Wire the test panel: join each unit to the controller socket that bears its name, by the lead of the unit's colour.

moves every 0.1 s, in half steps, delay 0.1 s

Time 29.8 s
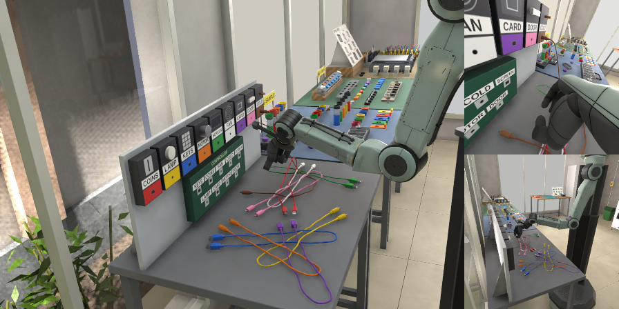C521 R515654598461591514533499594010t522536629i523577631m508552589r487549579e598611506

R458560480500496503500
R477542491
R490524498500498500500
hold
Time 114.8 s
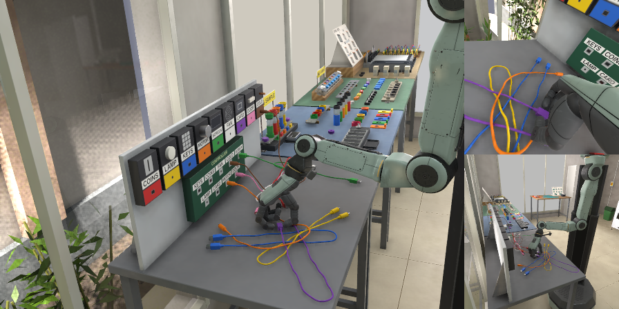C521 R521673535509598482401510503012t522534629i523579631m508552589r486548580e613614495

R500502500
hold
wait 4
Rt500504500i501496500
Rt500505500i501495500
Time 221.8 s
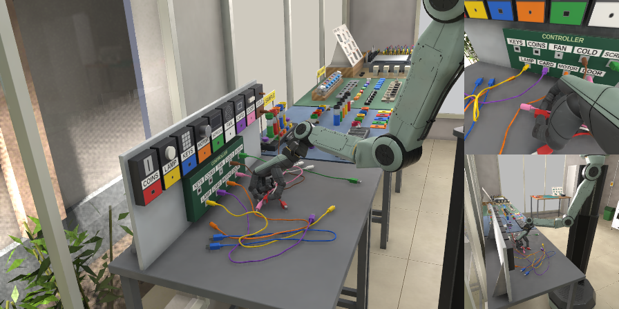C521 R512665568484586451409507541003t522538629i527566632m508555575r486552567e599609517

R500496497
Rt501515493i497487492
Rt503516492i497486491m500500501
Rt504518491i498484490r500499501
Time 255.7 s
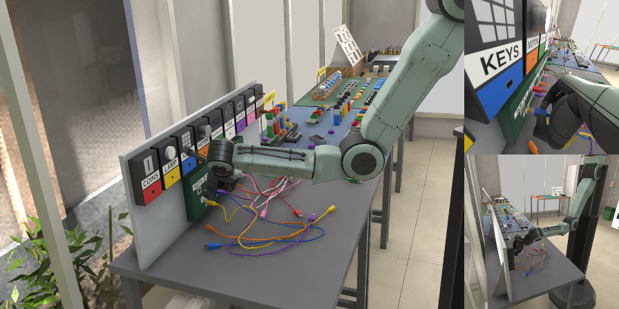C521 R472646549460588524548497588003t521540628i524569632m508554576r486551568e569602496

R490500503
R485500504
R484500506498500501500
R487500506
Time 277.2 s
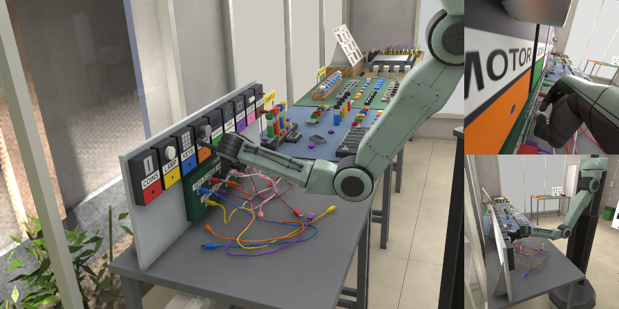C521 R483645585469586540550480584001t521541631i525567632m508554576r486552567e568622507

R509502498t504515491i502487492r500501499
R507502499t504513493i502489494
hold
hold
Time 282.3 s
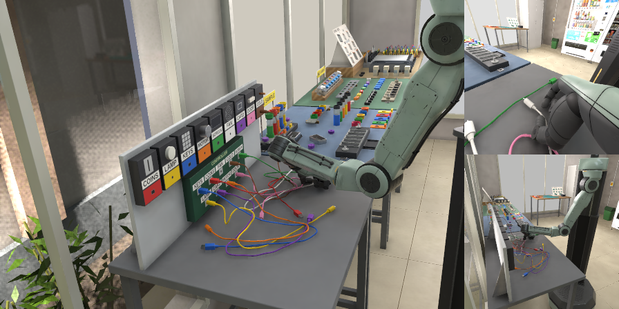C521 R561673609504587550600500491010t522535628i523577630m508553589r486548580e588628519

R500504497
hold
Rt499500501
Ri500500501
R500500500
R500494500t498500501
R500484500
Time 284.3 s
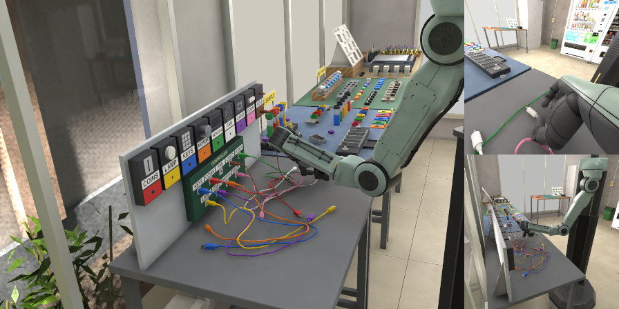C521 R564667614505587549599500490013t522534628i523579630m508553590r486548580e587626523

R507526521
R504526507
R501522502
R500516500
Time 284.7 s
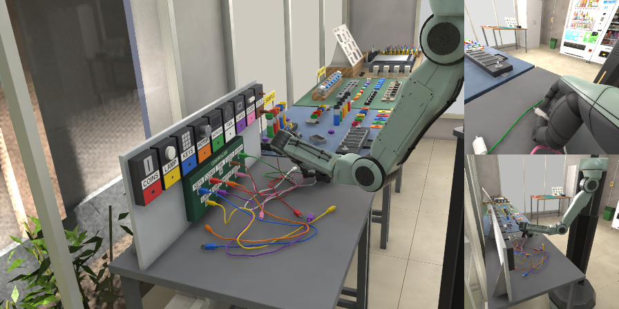C521 R565672618506587549599500489013t522534628i523579631m508553590r486548580e587626524

R500508500
hold
hold
Rt500503500i500497500
Rt499505500i500495500
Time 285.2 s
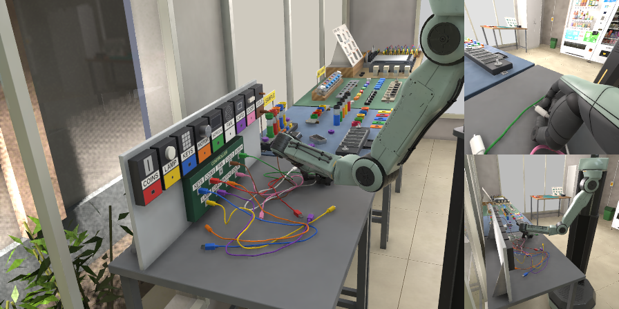C521 R565674618505587550599500489012t523534628i524578630m508553590r486548580e587626524

Ri500495500
Ri501495500
Ri501495500
Rt500501500i501495500
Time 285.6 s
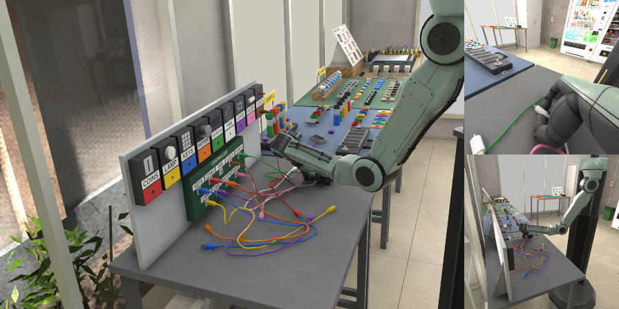C521 R565674618505587550599500489005t522539628i524573631m508553590r486548580e587626524

Rt500501499i500497498
Rt501509495i501491494m500500497r500500497
R500502500t502516492i503485491m500499496r500500496
Rt501511495i502490495m500500496
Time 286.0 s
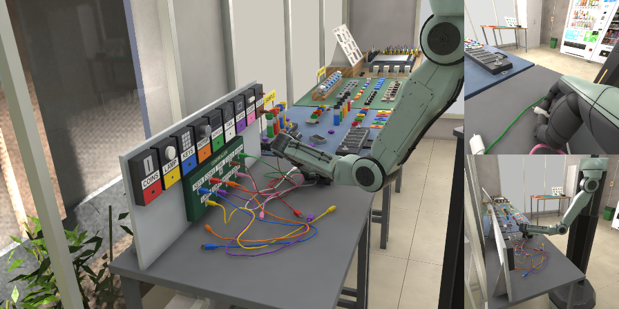C521 R565674618505587549599500489002t523540627i525568629m508553589r486548579e587626524

Rt501508498i501492497m500500496r500500496
Rm500500496
Rm500500496r500500497
Rt502511496i502489495m500500496r500501497
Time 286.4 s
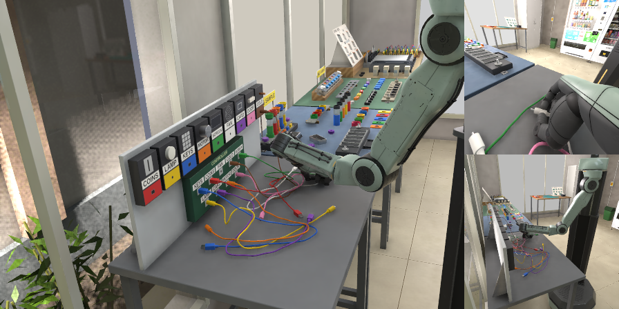C521 R565674618505587549599500489000t522541627i525568630m508553582r486548573e587626524

Rt502513495i502487494m500500496r500501497
R500500500t503516493i503484491m500500497r500501497
R500494500t503519491i504482489m500501497r500501497
R500484497t503521490i504480488r500501498
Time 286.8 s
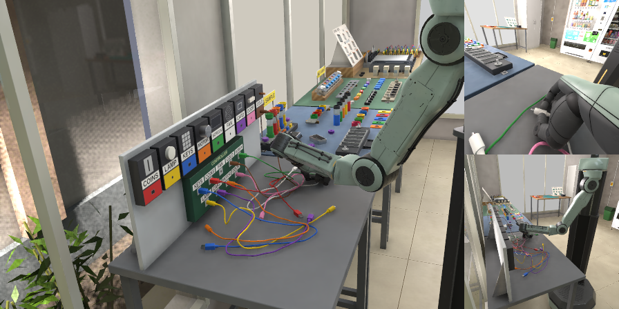C521 R565674618505587549599500489000t522541627i525567630m508553578r486549570e587626524

R501472494500496500500t503517492i504483490m500501498r500501498
R499462486500490500500t503513494i503487492m500501498r500501498
R498456473502482499500t502509496i502490495r500501498
R491454461502476499500t502510495i501489494r500501499
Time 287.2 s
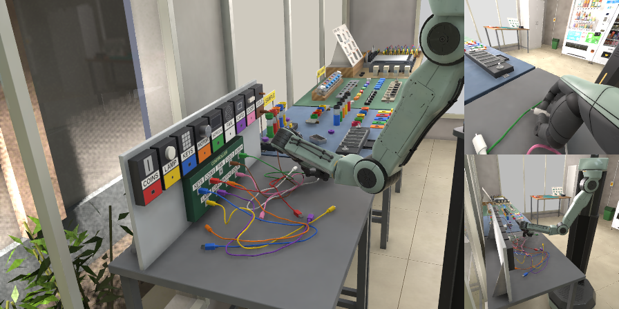C521 R565668616504587549600500492000t522542628i526567631m508554575r486551567e589627522

R482456453500474500500t503513494i500488493m500500501r500501500
R468460449500474500500t503515492i502486491r500500501
R459464443500476500500t503517491i502484490
R453466443500478500500t503519489i501482488
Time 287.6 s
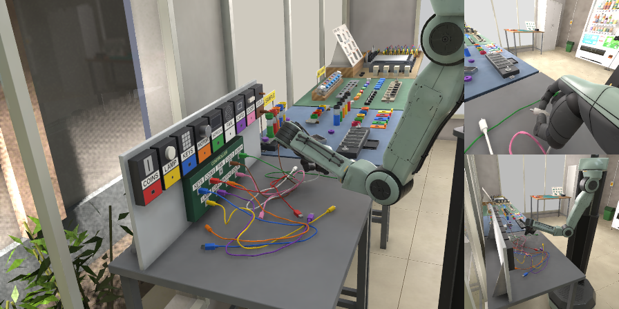C521 R559657605493587549599500514000t521542628i526567631m508554575r486552567e594631511

R453466443500478500500t504521488i504481487
R450464445500478500500
R444462450498476501500
R433460462494472505500
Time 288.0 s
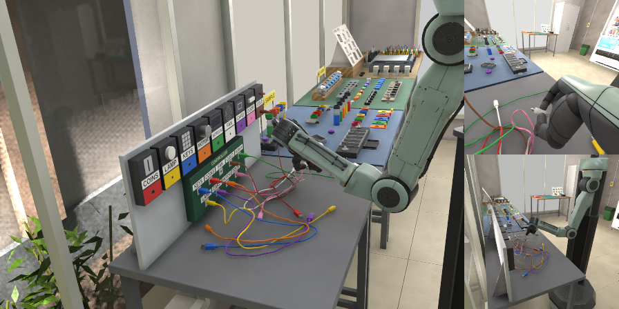C521 R549650593486587548596500529000t521542628i525567631m508554575r486552567e595632506

R423460475492470509500
R416460483492468509500
R410462486489464509500
R406470487489464509500t504519490i504482489
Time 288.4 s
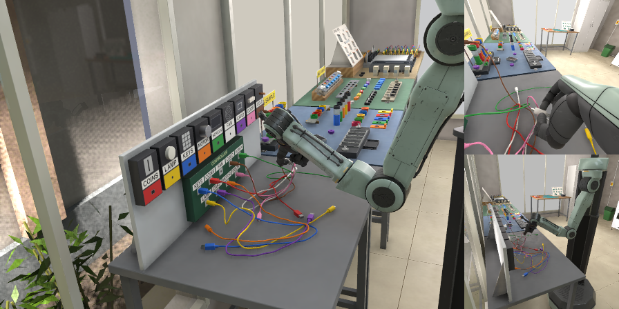C521 R532641587472588539587506549000t521542628i525567631m508554575r486552567e589631507

R405480488489464509500t504520489i504481488
R402494488488464507500t504521488i504481487
R405508488485464507500
R413522489487466506500
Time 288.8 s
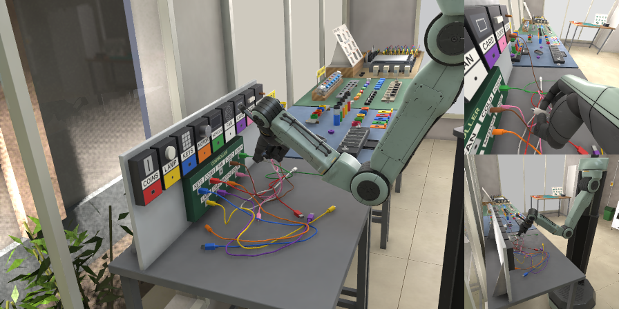C521 R507637582457588519567517572000t521542628i525567631m508554575r486552567e578626511

R425536494489468506500
R438540500491476505500
R453532505493486504500
R468520508497492503500
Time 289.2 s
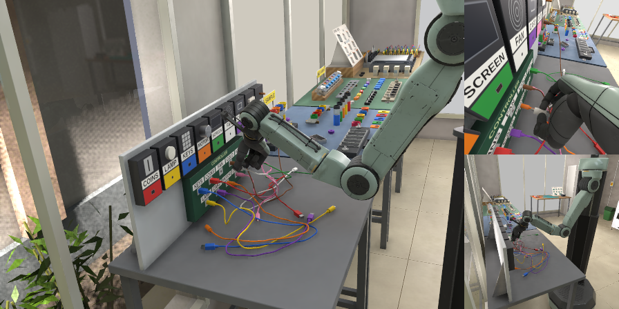C521 R491644580453588502550525583000t521542628i525567631m508554575r486552567e574624514

R481512508
R491506505t503519489i503482488
Rt503515492i502485491m500500499r500501499
Rt502511495i501489494m500500498
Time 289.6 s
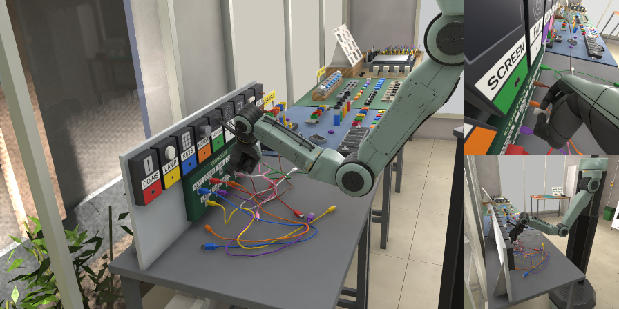C521 R487647582452588500548526584000t521542628i526567631m508554575r486552567e573623515

Rt502509496i499491495m500500499
hold
Ri502491495m500500501r500499501
R500500500
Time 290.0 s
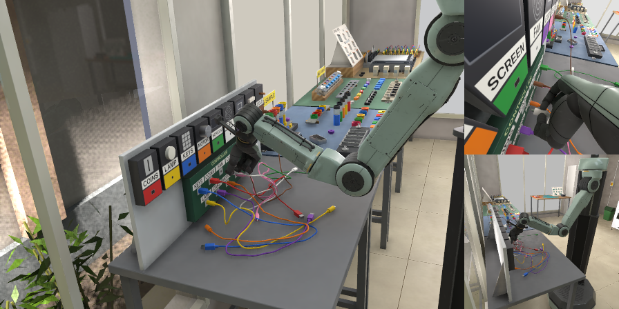C521 R487647582452588500548526584000t521542628i524567631m508554574r486553566e573623515

R497500503
R492500506
R488500507500498500500
R485500507
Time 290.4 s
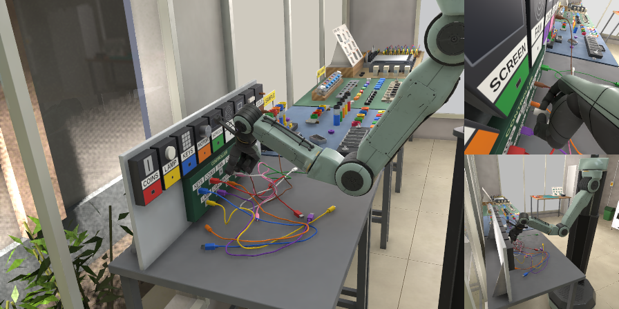C521 R486647583452588500548526584000t521542628i525567631m508554575r486552567e572622515

R487500506
R488500505
R491500505
R493500504
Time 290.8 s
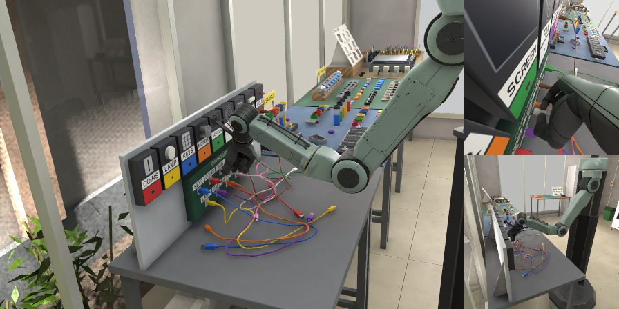C521 R483647584452588500547526584000t521542628i525567631m508554575r486552567e570621517

Rt504512494i502489494m500500501
Rt504514493i502487492
Rt504516492i503485491
Rt504518490i503483489
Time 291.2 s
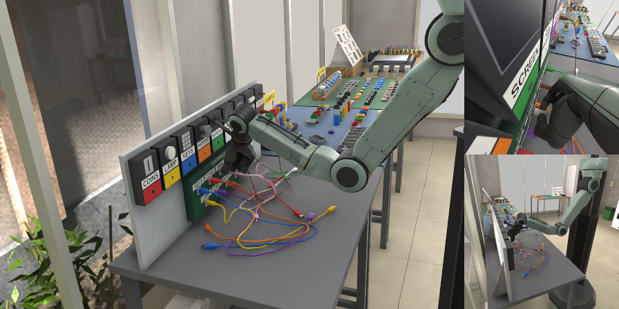C521 R483647584452588500547526584000t521542628i524567631m508554576r486552567e570621517

Rt504520489i504481488
Rt504521488i504481487
hold
R496500501t505523486i504478485
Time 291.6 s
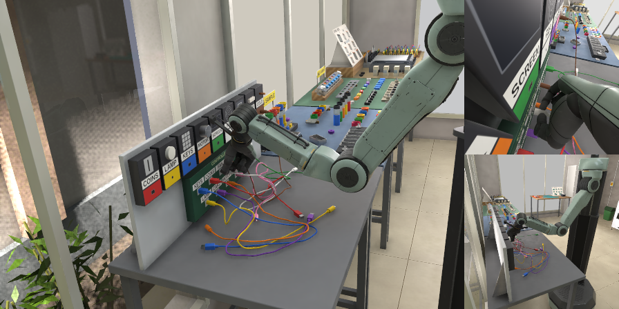C521 R483647584452588500547526584000t521542628i525567631m508555576r486552567e570621517

R494500502501502502500t505524486
R490500503503502503500
R485500504501504504500i505478484
R481500505501504504500
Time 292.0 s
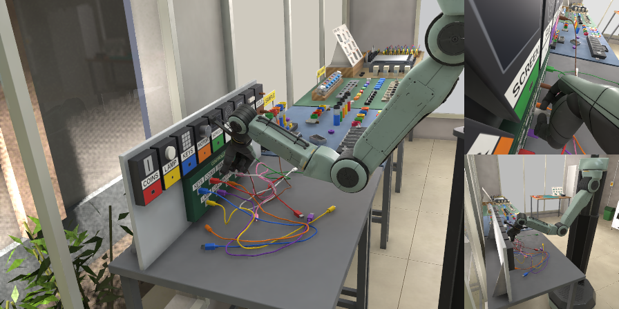C521 R482647584451587501548526584000t520542628i525567631m508555576r486552567e569621517

R478500505
R477500506501502502500
R480500504
R478500505
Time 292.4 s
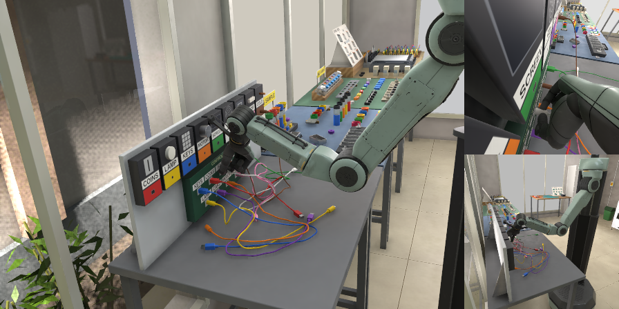C521 R481647585449586503549526583000t519543628i524568631m508555576r486552567e568620517

hold
hold
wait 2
R484500503t506519490i504479487
R487500503t506515493i504483490m500500499
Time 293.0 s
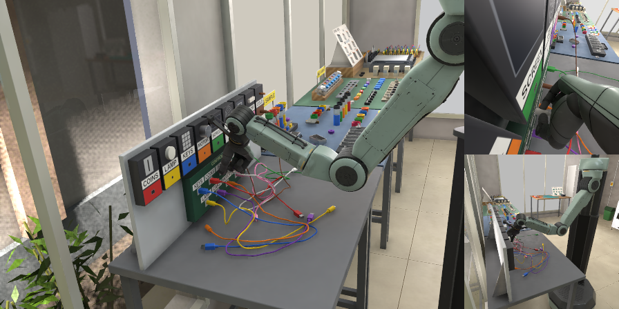C521 R480646585449586503549526583000t519543627i524568631m508555576r486552567e568620517

R494500502t505511495i503486492
R498502501t505509496i503488493
R503502500t504508496i501490494
R503500500t503507497i499491495
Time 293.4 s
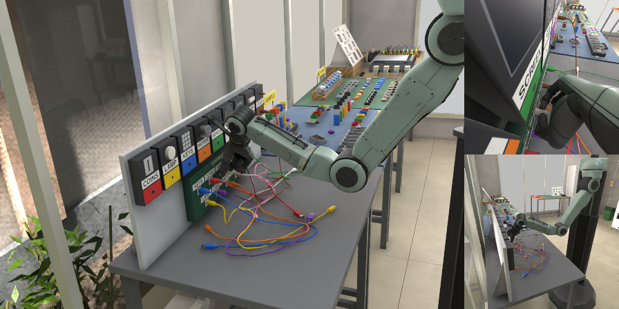C521 R481647585449586503549526583000t520542628i527568631m508554575r486552567e569621516

Rt502506498i500493496
Rt502505498i501495497
hold
Rt502506498i501494497m500500501
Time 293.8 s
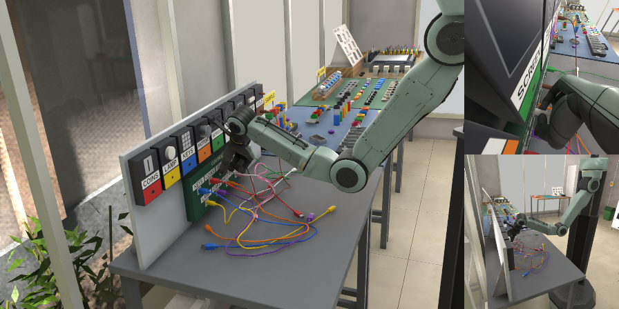C521 R481647585449586503549526583001t520541628i525567631m508554575r486552567e569621516

Rt502505498i501495498
Rt500502499i500498499m500499500
Rt500499500i500501500m500500499
hold
Rt500499500i500501500
Rt500499500i500501500
Rt500497500i500503500
Rt501493500i499509499m500499504r500499504
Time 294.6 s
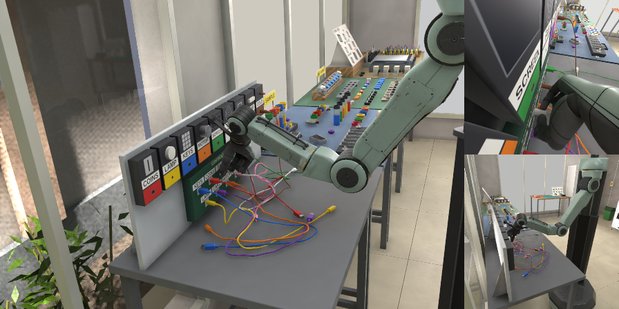C521 R481647585449586503549526583003t520539628i524569631m508554575r486552567e569621516

Rt501492501i498510500m500499507r500499506
Rt501496501i499506500m500499507r500499506
Rt501500500m500500507r500499506
Rt501502500m500500507r500499506
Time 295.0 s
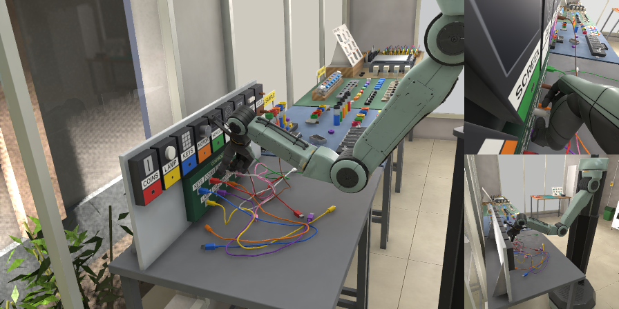C521 R481647585449586503549526583015t521532629i523579631m508553582r486550574e569621516

Rm500499506r500499505
R504496499r500499503
R512492495
R523484494
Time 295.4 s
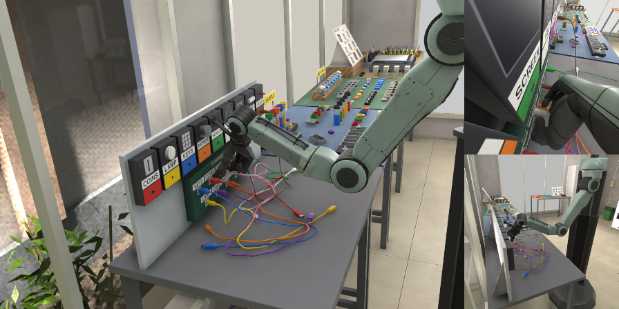C521 R482646585449586503549526583013t522534629i523579631m508552589r487549579e570621516

R538476492502502499500
R555470494504508499500
R570466497507514496500
R583468504511522494500
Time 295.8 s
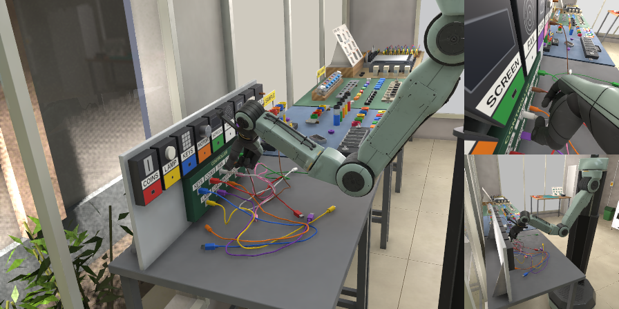C521 R492640584450586507553524582012t522534629i523579631m508552589r487548580e576624514

R591474513512530493500
R593488527511536491500
R590498543510538490500
R584506555510538490500
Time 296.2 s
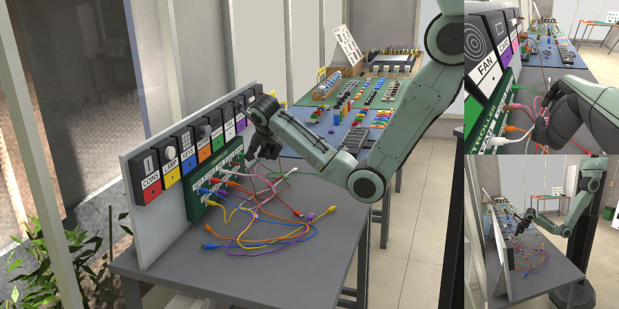C521 R510636587456587523568515571012t522534629i523579631m508552589r487548580e580627512

R582512562508540491500
R580518566506540492500
R577522569505542493500
R570532569503544495500
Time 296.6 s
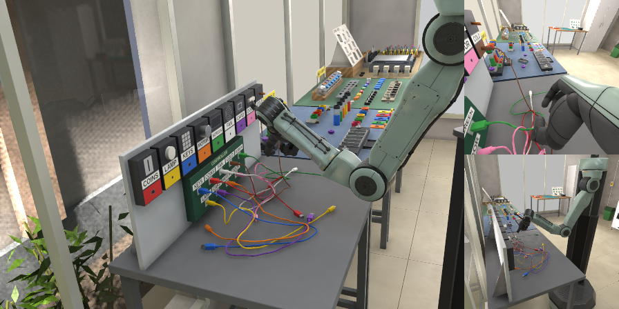C521 R531639603473587540589506545012t522534629i523579631m508552589r487548580e582626517

R563542570502546496500
R557548569502546496500
R549552566502544499500
R534554557500538500500
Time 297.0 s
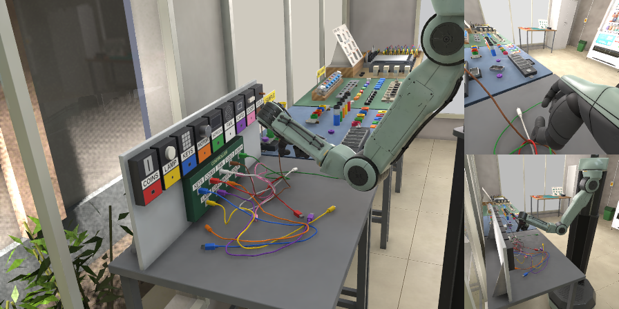C521 R544647617489587547599504517012t522534629i523579631m508552589r487548580e580623525

R521552548500532500500
R508548538501524502500
R496544527500516503500
R494534518500510503500
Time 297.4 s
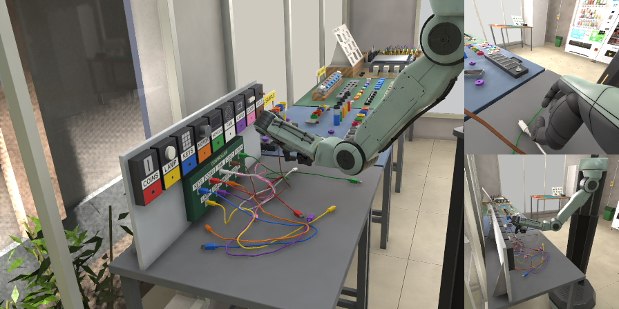C521 R550659628500587549600504492012t522534629i523579631m508552589r487548580e576616535

R498520510501506502500
R498508504
R500502500498502501500
hold
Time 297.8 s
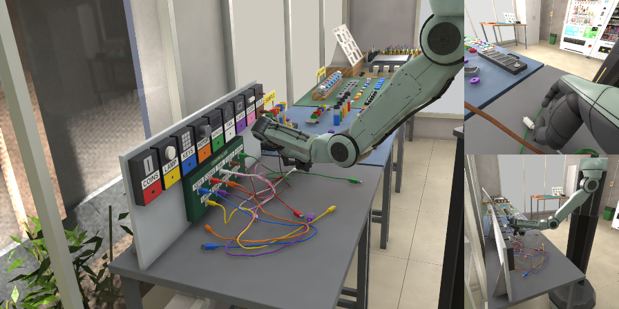C521 R549664631502587549599505486012t522534629i523579631m508552589r487548580e573612539

hold
R495502507
R490506513498500501500
R485510523494500502500
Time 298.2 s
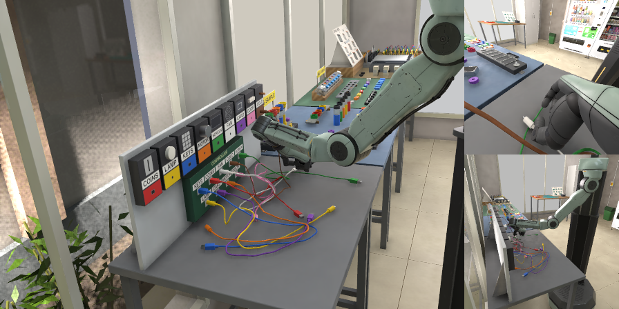C521 R548665632502587548599506485012t522534629i523579631m508552589r487548580e572611541

R482516528493500504500
R486524524
R491528515497500503500
R497524505
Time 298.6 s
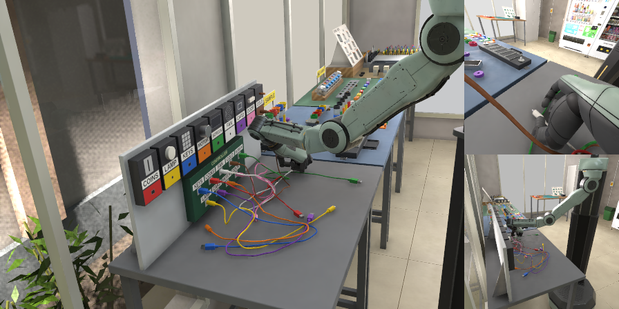C521 R545669637501589545599506485012t522534629i523579631m508552589r487548580e568604547

R498520501
R500514500
R500508500500500500500
hold
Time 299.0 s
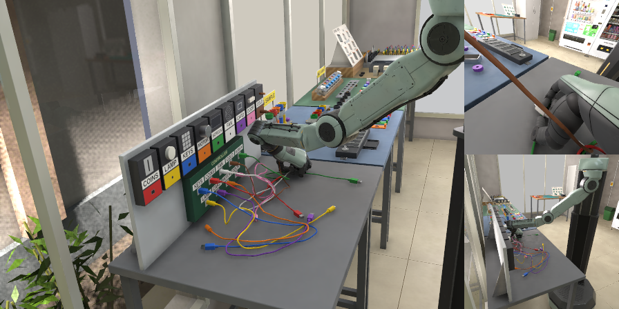C521 R544673637500590544599507485012t522534629i523579631m508552589r487548580e567601549

hold
R500502500500500497500t500501500i500498500
Rt500505500i500495500
hold
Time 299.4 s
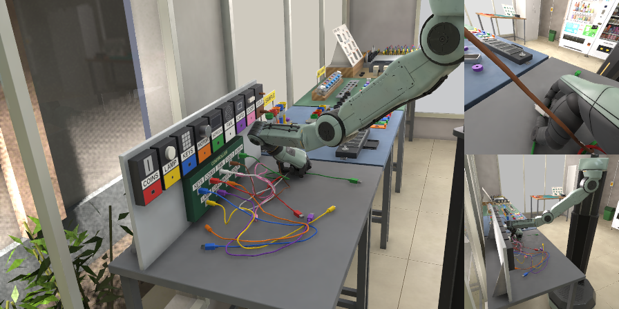C521 R545674637502590544599506485012t522534629i523578630m508552589r487548580e566600550

Ri501495500
R502500499i501495500
Ri501495500
R502500499499500498500t499502500i500498500
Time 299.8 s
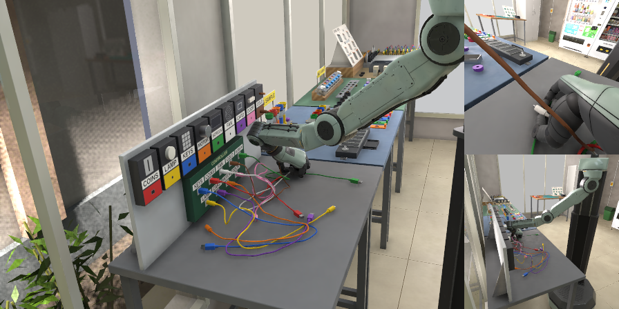C521 R544673637502590544599506485005t523538629i524571631m508552589r487548580e566600550

Rt500503498i500496498
R500502500t501512494i502488493m500500497r500500497
Rt502520490i504481489m500500496r500500496
Rt502520490i504481489m500500496
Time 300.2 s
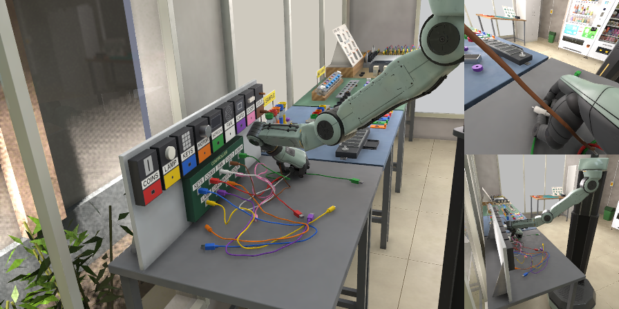C521 R545674637502590544599505485001t523540628i525569630m508552588r487548579e566600550

Rt503520490m500500496r500500497
Ri504481489m500500496r500500497
Rm500500496r500500497
Rm500500496r500501497
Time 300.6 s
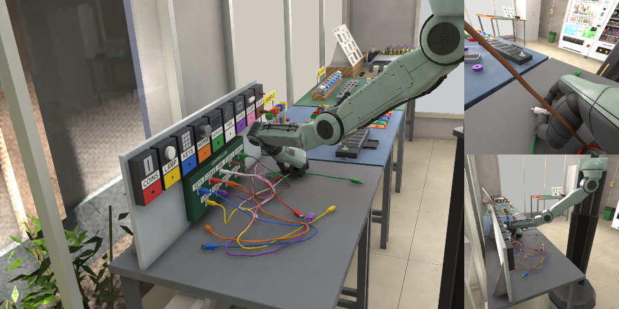C521 R545674637502590544599505485000t521542627i525567630m508552582r487549574e566599550

Rt503520491m500500496r500501497
hold
Rt504520490i504480487m500501497r500501497
hold
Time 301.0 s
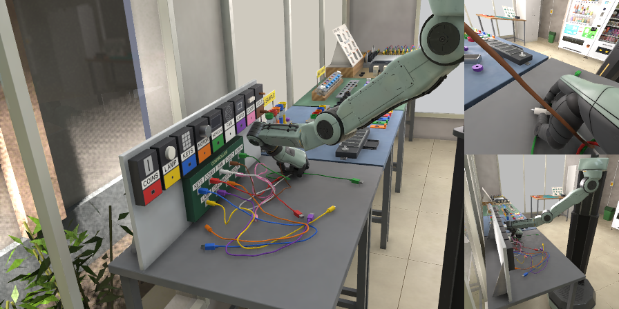C521 R545674637502590544599505485000t520542627i525568630m508552578r486550571e566599550

hold
Rm500501499r500501498
R502496499
R504492499
